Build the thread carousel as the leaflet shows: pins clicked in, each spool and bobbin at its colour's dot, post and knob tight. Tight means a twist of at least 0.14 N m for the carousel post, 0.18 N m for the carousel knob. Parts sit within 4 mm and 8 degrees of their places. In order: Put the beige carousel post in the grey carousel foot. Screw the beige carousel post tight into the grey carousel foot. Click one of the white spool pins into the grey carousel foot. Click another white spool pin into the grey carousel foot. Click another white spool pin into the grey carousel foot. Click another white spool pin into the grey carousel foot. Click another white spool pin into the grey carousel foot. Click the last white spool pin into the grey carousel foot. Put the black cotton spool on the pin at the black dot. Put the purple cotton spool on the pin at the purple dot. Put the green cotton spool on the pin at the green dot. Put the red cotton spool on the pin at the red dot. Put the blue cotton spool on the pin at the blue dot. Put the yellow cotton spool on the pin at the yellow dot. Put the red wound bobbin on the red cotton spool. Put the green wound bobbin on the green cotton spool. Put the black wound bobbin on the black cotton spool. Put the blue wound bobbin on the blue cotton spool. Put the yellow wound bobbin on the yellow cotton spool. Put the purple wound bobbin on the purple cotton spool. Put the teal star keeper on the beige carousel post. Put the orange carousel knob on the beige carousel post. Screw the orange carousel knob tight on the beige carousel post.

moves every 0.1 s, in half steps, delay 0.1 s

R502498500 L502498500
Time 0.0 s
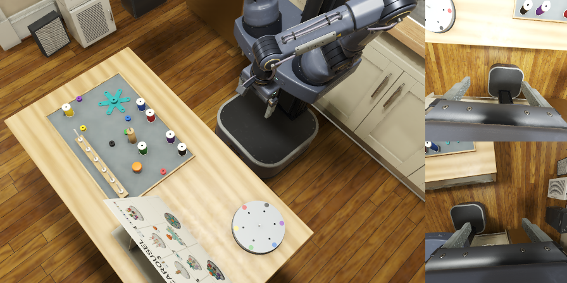C562 R454717534500600500435500576110e529649556 L543738408500600500435500576110e613649426

B501500503
B503500511
L502500500 B507499521
B511499532
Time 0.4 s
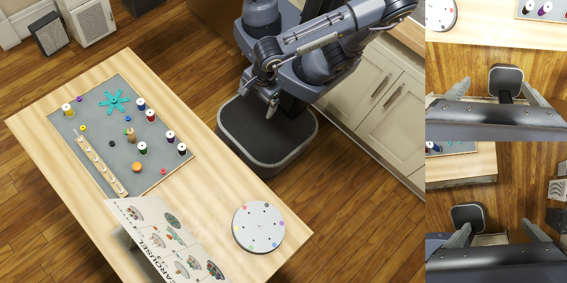C562 R452716529500600500433500574110e526649553 L545738405500600500433500574110e614649426

B514499542
B517499553
B519499560
B521499567
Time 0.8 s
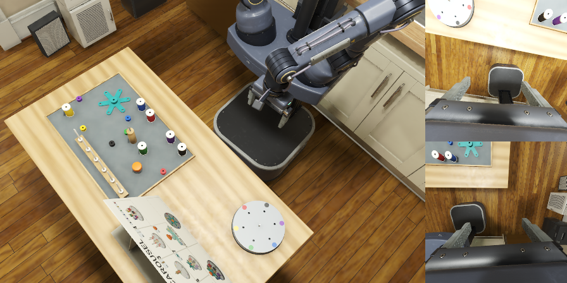C562 R444717500500600500421500562110e515649538 L556738393500600500421500562110e620649425

B524499574
B526499578
B526499579
R504498503 B526499583
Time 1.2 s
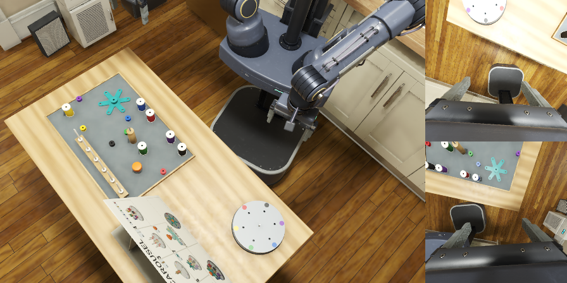C562 R441717459500600500409500542110e502649513 L574738380500600500409500542110e629649426

B527499584
B527499582
B525499577
B524499574
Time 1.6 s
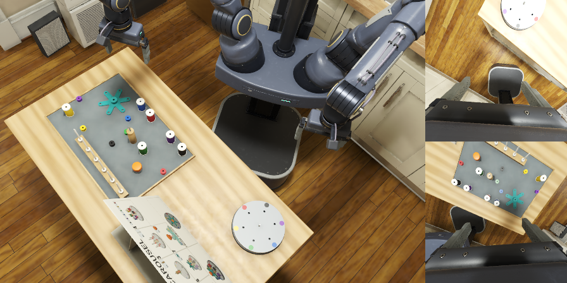C562 R447717422500600500403500523110e494649484 L593738373500600500403500523110e639649429

B521499567
B519499559
B517499553
B513499541
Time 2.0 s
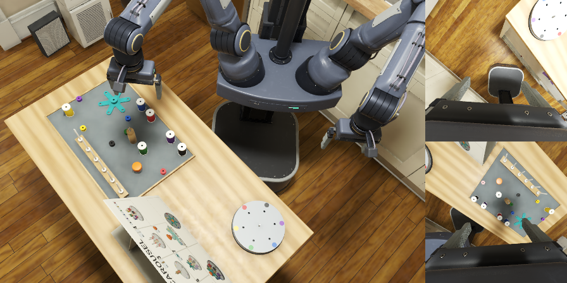C562 R458717392500600500400500505110e494649461 L611738369500600500400500505110e645649433

B510499531
B507499521
B503499511
hold
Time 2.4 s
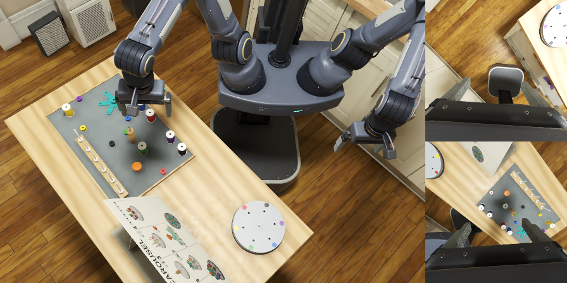C562 R464717381500600500400500498110e494649453 L617738369500600500400500498110e648649435

hold
hold
hold
hold
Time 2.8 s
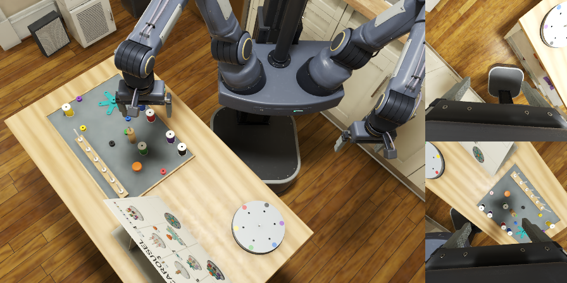C562 R464717381500600500400500498110e494649453 L617738369500600500400500498110e648649435

hold
R488522513 L512486530
R474550525500500500460 L524470560
R463570535500500500460 L535458585
R459578537500498500460 L538456590
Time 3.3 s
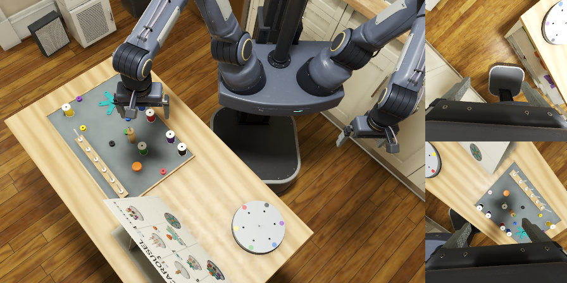C562 R459725385500600500400500498110e494649453 L621733379500600500400500498110e651648447

R456586539 L535458583
R456588539500500500460 L527466568
R457588537498500502460 L517480541
R459586535498500502468
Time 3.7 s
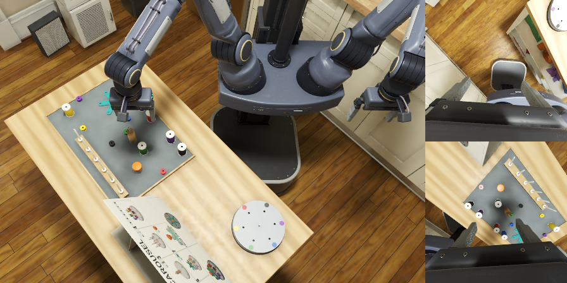C562 R451742392501600500400501498069e491650448 L627726393500600500400500498110e655649464

R459588535 L502500502
R461586533500500500500 L500500500500500500500
R470576526
R481562518
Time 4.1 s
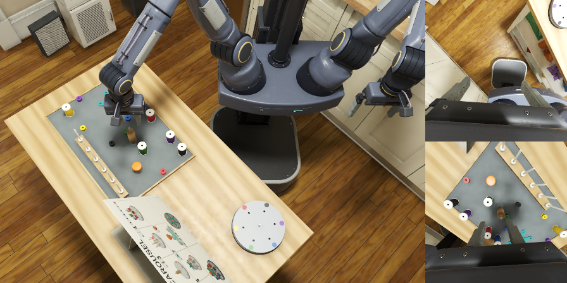C562 R442760398501600500400501497044e485654442 L627726393500600500400500498110e655649464

R493536509
hold
hold
R502496502
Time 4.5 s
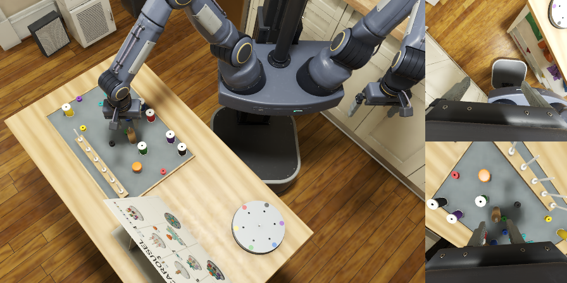C562 R440767400500600500400500497044e483656440 L627726393500600500400500498110e655649464

hold
hold
L501498504
R502496502 L503498504
hold
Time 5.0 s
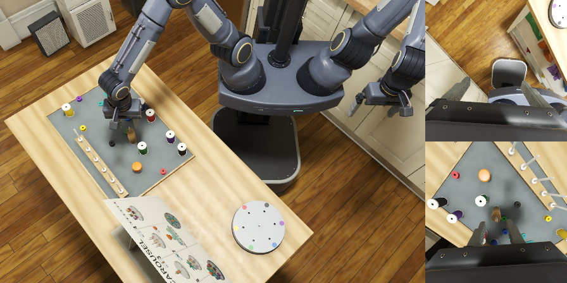C562 R440767400500600500400500497044e483656440 L627726393500600500400500498110e655649464

hold
hold
R500536502500498500500
R500572500
R500584500
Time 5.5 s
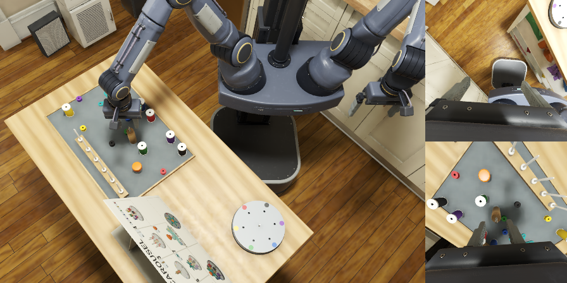C562 R440774400500600500400500496044e480659437 L627726393500600500400500498110e655649464

R500570502
R502540502
R502514502
hold
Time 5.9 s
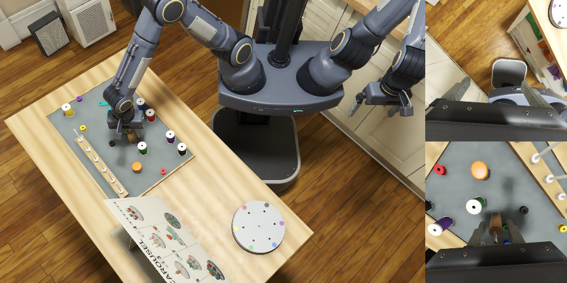C562 R440784400500600500400500497044e475663432 L627726393500600500400500498110e655649464

R502498502500500500460
R502498502500500500460
R502498502500500500460
hold
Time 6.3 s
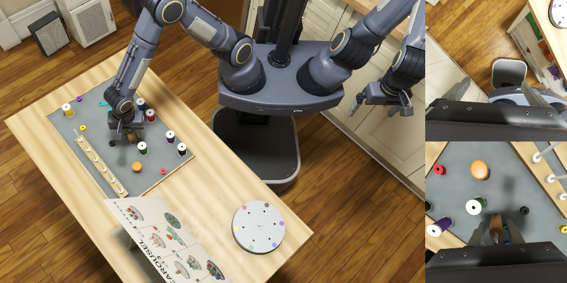C562 R440784400500600500400500497028e475663432 L627726393500600500400500498110e655649464

R500498500500500502465
hold
hold
R502498502
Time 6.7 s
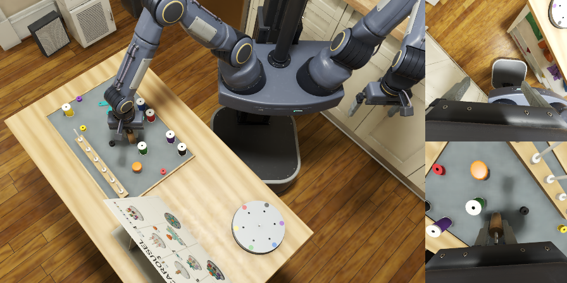C562 R440784400500600500400500497025e476663432 L627726393500600500400500498110e655649464

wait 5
R502462502
R504428501500496500500
R520406489500484500500
R542410473500470498500
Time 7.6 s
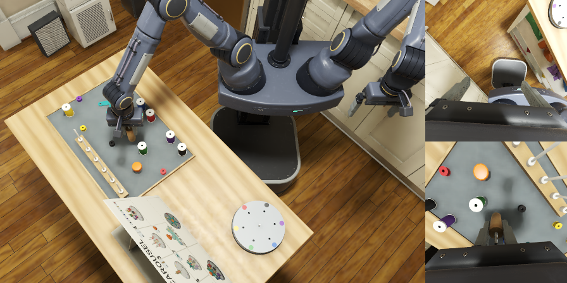C562 R442772399500600500400500492025e481658437 L627726393500600500400500498110e655649464

R564426456500460500500
R582450446500460500500
R591470438500460500500
R596480434500460498500
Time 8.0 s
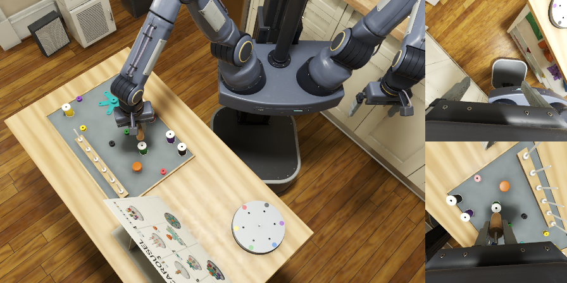C562 R455761389500600500405499467025e488653442 L627726393500600500400500498110e655649464

R595490436500460498500
R596494434500458500500
R596498434500458500500
R598500432498460500500
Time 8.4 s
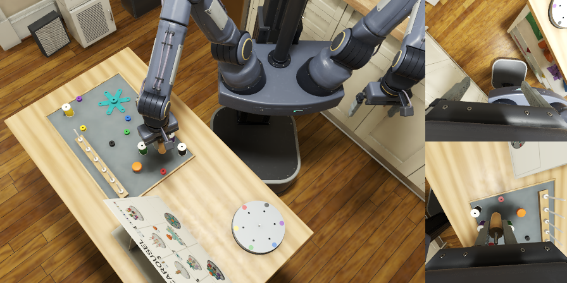C562 R475759376500600500419500441025e489654436 L627726393500600500400500498110e655649464

R595504436498460500500
R595506436500460500500
R596510434500460498500
R593510436498460500500
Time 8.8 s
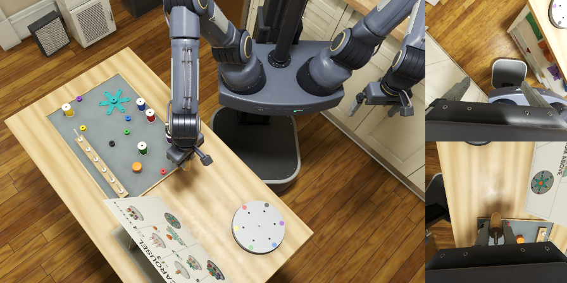C562 R495760361499600501440500420025e490657423 L627726393500600500400500498110e655649464

R595512436498460500500
R595512436498460500500e518534430
R595516436500460500500
R591516438500460500500
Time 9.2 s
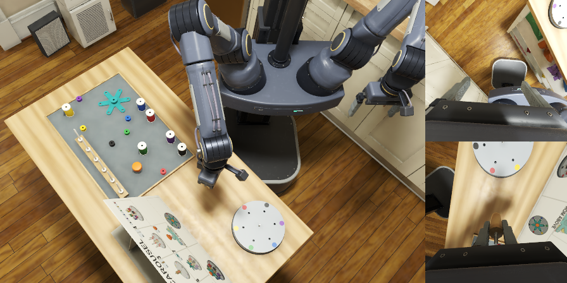C562 R515763348500600500466500406025e495664409 L627726393500600500400500498110e655649464

R593516436498460498500
R596520434498460498500
R593522436498460500500
R591524438498460500500
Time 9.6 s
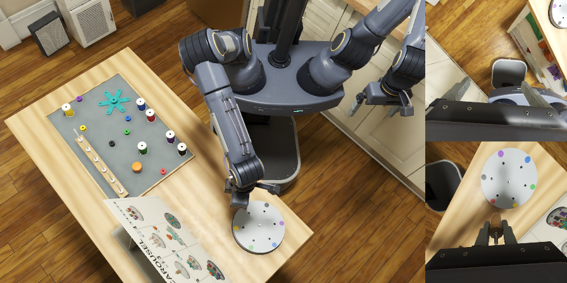C562 R537768332500600500498500400025e504674394 L627726393500600500400500498110e655649464

R580524446498464500500
R560522460500472500500
R533514478
R511504493498496500500
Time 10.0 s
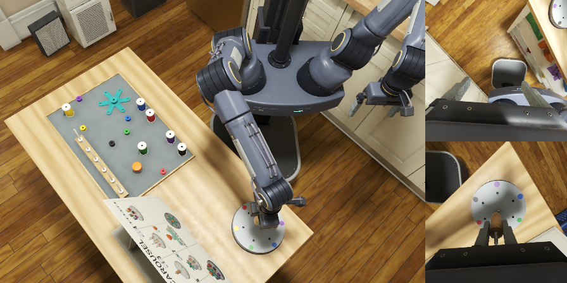C562 R550772323500600501518501402025e513684385 L627726393500600500400500498110e655649464

hold
hold
hold
hold
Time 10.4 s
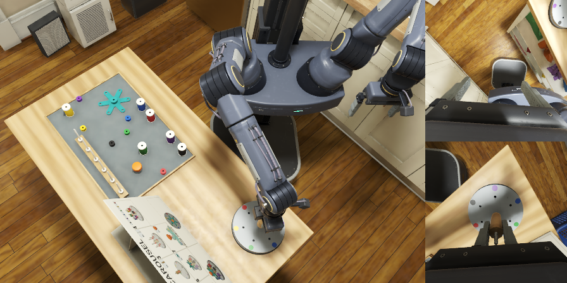C562 R551773323500600500518500402025e513683385 L627726393500600500400500498110e655649464

hold
R498498502
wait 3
R499508504
R499516504
R499518504
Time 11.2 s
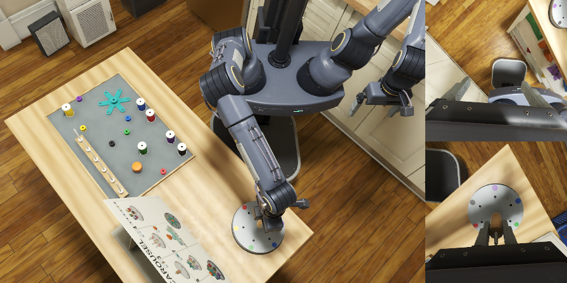C562 R551775323500600500518500402025e513684385 L627726393500600500400500498110e655649464

R500512502
R500512502
R500514502
R500514502
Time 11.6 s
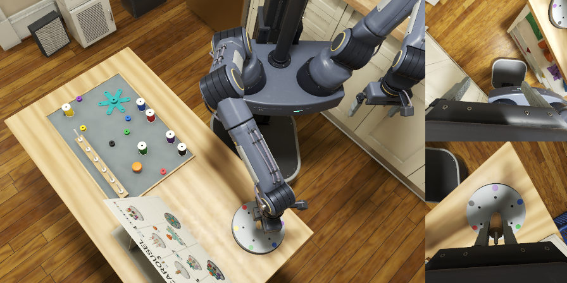C562 R551778323500600500518500402025e513685384 L627726393500600500400500498110e655649464

R500510502
hold
hold
R500506502500542500500
R500506502500586500500
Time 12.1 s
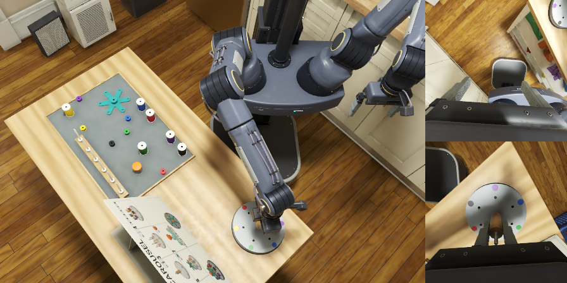C562 R550778323500600500509500400025e514685384 L627726393500600500400500498110e655649464

R500506502500608500500
R500506502500608500500
R500506502500608500500
R500506502500608500500
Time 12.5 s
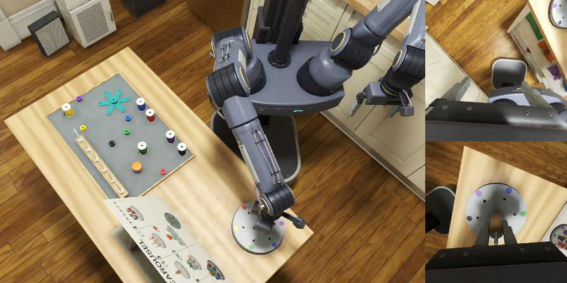C562 R550778323500600500444500417025e519682385 L627726393500600500400500498110e655649464

R500506502500608500500
R500506502500608500500
R500506502500610500500
R500506502500610500500
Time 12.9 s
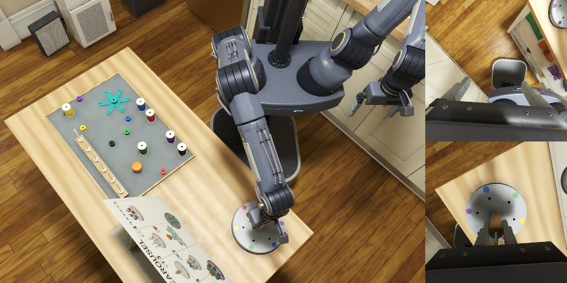C562 R550778323500600500402500480025e525680386 L627726393500600500400500498110e655649464

R500506502500612500500
R500506502500608500500
R500506502500608500500
R500506502500608500500
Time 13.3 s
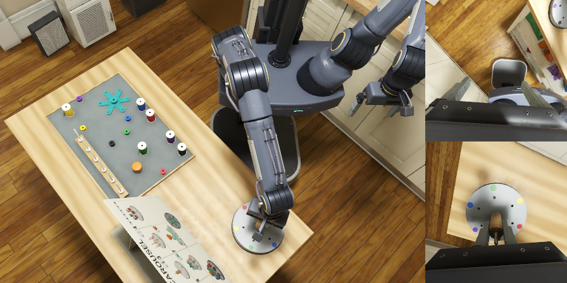C562 R550778323500600500417500555025e531679387 L627726393500600500400500498110e655649464

R500506502500608500500e526502501
R500506502500610500500
R500506502500608500500
R500506502500608500500
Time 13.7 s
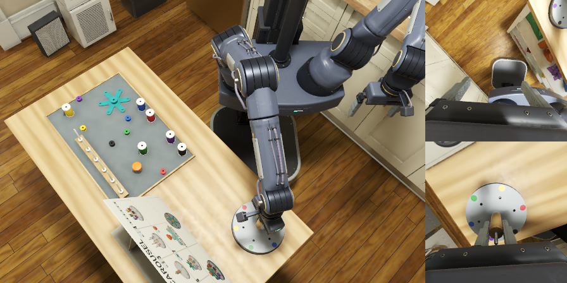C562 R550778323500600500479500598025e537678389 L627726393500600500400500498110e655649464

R500506502500608500500
R500506502500608500500
R500506502500610500500
R500506502500610500500
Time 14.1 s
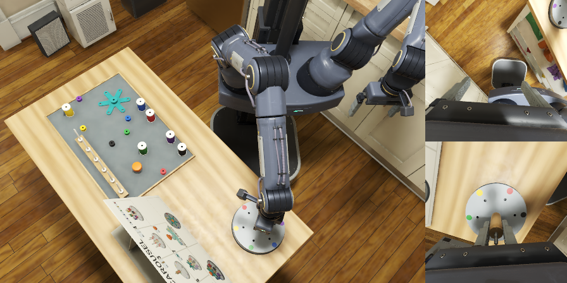C562 R550778323500600500553500585025e544679390 L627726393500600500400500498110e655649464

R500506502500610500500
R500506502500602500515
R500506502500564500510
R500506502500526500500
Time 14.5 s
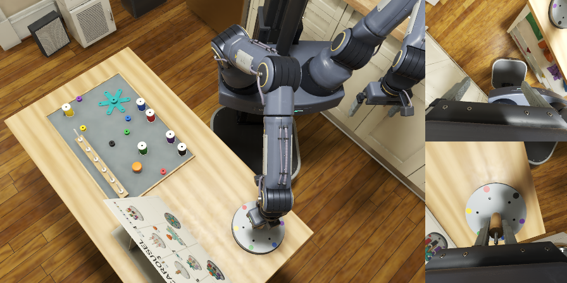C562 R550778323500600500596500527025e550680391 L627726393500600500400500498110e655649464

hold
hold
hold
hold
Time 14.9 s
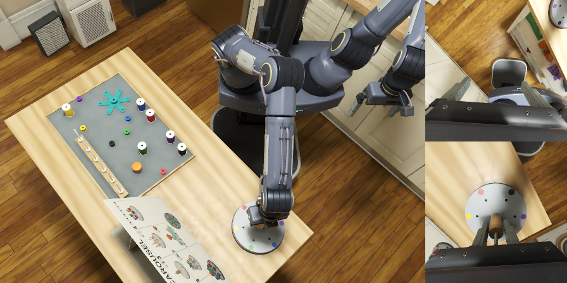C562 R551779323500600500597500522035e550681391 L627726393500600500400500498110e655649464

hold
hold
R500498502
hold
R500498502500492500500
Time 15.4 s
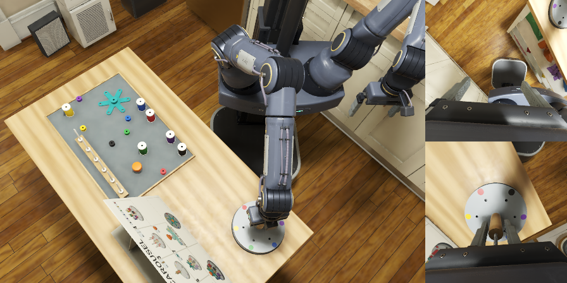C562 R551779323500600500597500522035e550680391 L627726393500600500400500498110e655649464

R498498502500454500500
R498498502500412500500
R500498502500392500500
R500500502500386500500
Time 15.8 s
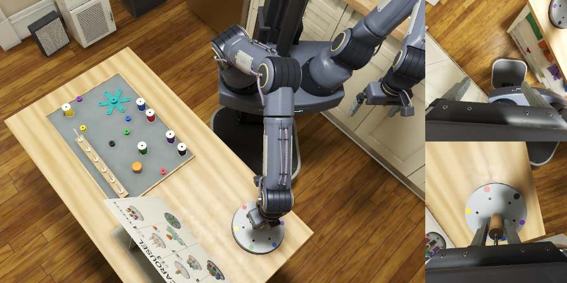C562 R551779323500600500573500568035e546679390 L627726393500600500400500498110e655649464

R500498502500384500500
R498500502500384500500
R500498502500386498500
R498498502500388498500
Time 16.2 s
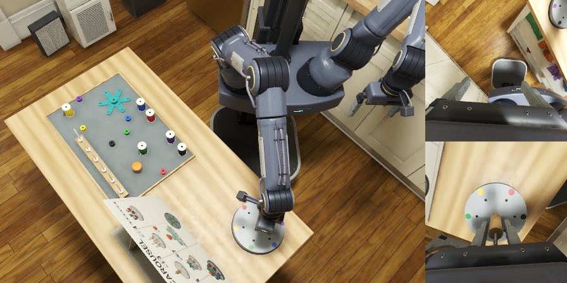C562 R551779323500600500509500600035e538679389 L627726393500600500400500498110e655649464

R498498502500388500500
R500500502500384500500
R500498502500388500500
R498498502500386500500
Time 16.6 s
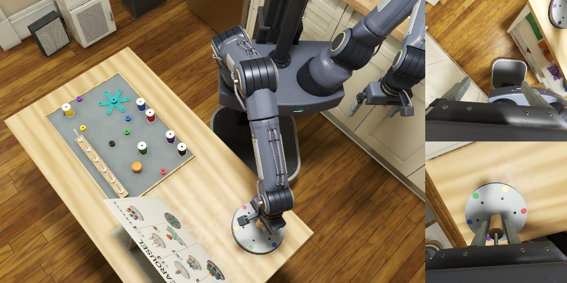C562 R551779323500600500433500575035e532679387 L627726393500600500400500498110e655649464

R500500502500384500500
R500500502500386500500
R500498502500386500500
R500498502500388500500
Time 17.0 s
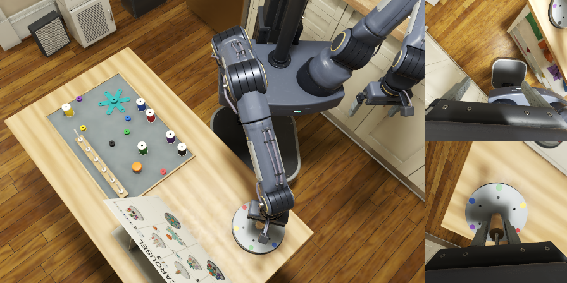C562 R551779323500600500400500492035e525680386 L627726393500600500400500498110e655649464

R500500502500388500500
R500500502500390500500e465516491
R500498502500386500500
R498498502500384500500
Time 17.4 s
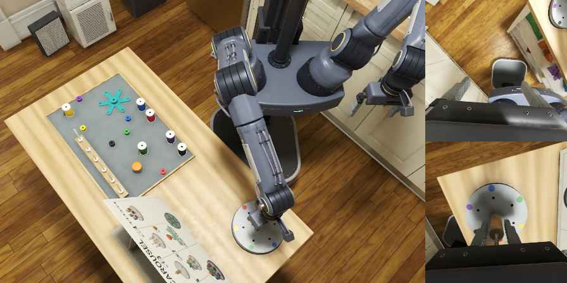C562 R551779323500600500431500428035e518683385 L627726393500600500400500498110e655649464

R500498502500388500500
R500500502500388500500
R500500502500388500500
R500500502500388500500
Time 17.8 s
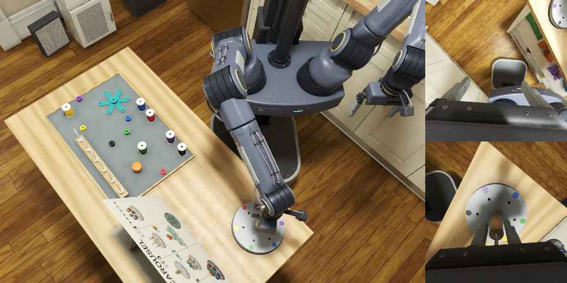C562 R551779323500600500506500400035e513686383 L627726393500600500400500498110e655649464

R500498502500384500500
R500498502500394500500
R498498502500432500500
hold
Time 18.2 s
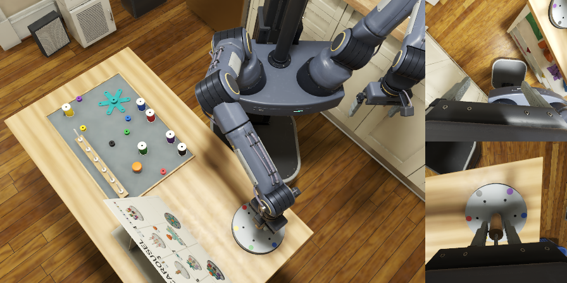C562 R551779323500600500576500435035e510689382 L627726393500600500400500498110e655649464

R500498502500496500500
R500500502500500500465
hold
hold
hold
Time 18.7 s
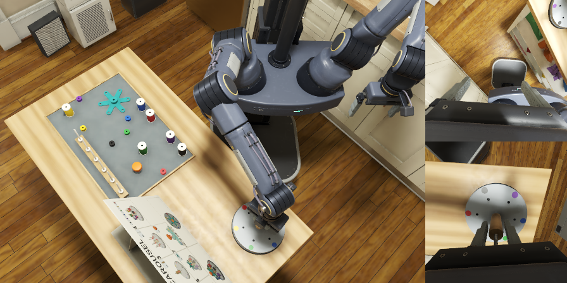C562 R551779323500600500577500437035e510689382 L627726393500600500400500498110e655649464

hold
hold
hold
hold
R500498502500546500500
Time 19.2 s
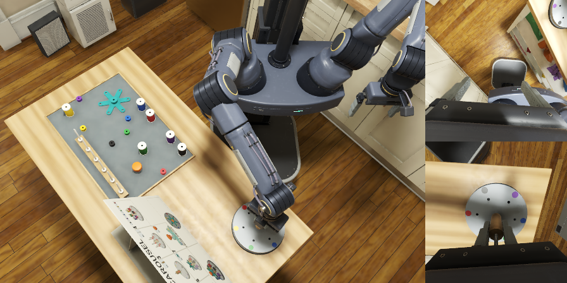C562 R551779323500600500576500434025e510689382 L627726393500600500400500498110e655649464

R500498502500592500500
R500498502500614500500
R500498502500612500500
R500498502500614500500
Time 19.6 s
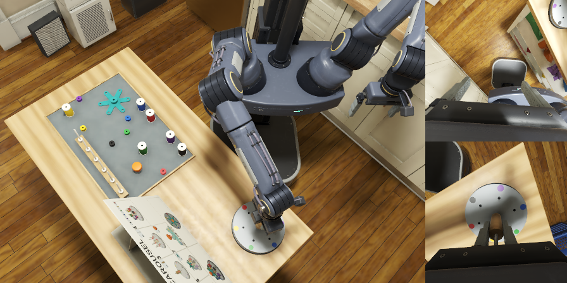C562 R551779323500600500515500401025e514686383 L627726393500600500400500498110e655649464

R500498502500614500500
R500498502500616500500
R500498502500614500500
R500498502500614500500e522492503
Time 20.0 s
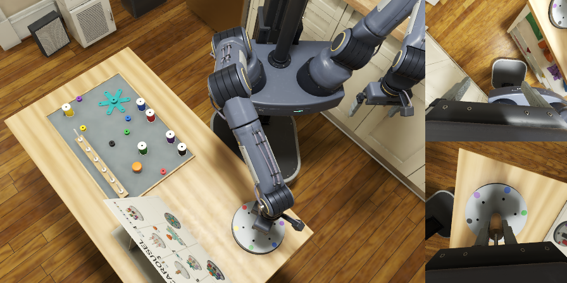C562 R551779323500600500437500422025e519683385 L627726393500600500400500498110e655649464

R500498502500612500500
R500498502500614500500
R500498502500616500500
R499498504500616500500
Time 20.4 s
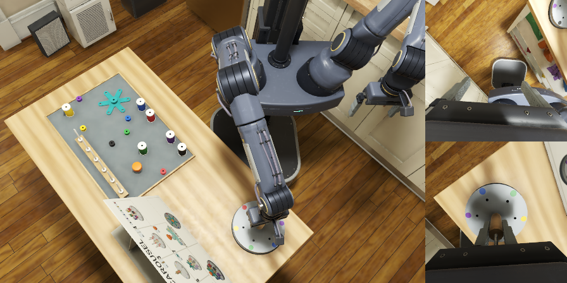C562 R550779323500600500400500493025e524681386 L627726393500600500400500498110e655649464

R499498504500614500500
R499498504500612500500
R500498502500610500500
R502496502500612500500
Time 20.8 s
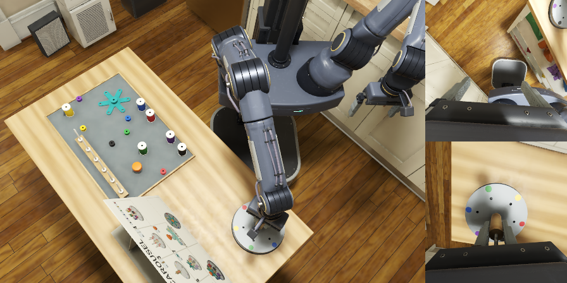C562 R550780323500600500435500576025e531679387 L627726393500600500400500498110e655649464

R502496502500612500500
R502496502500612500500
R502496502500612500500
R502496502500614500500
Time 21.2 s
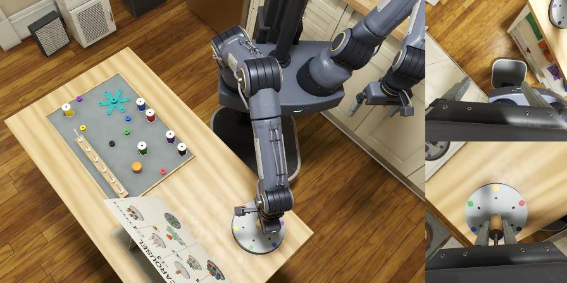C562 R550780323500600500501500600025e538679389 L627726393500600500400500498110e655649464

R502496502500614500500
R502496502500614500500
R500496502500616500500
R500496502500612500500
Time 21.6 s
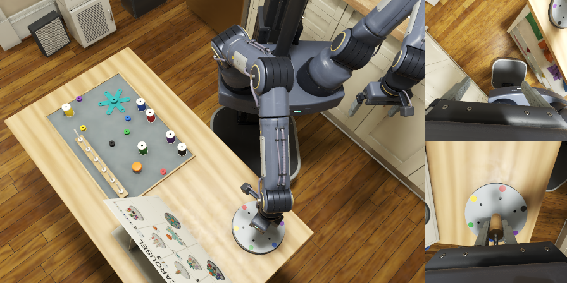C562 R550780323500600500574500567025e546679390 L627726393500600500400500498110e655649464

R500496502500604500514
R500496502500568500510
R500496502500528500500
hold
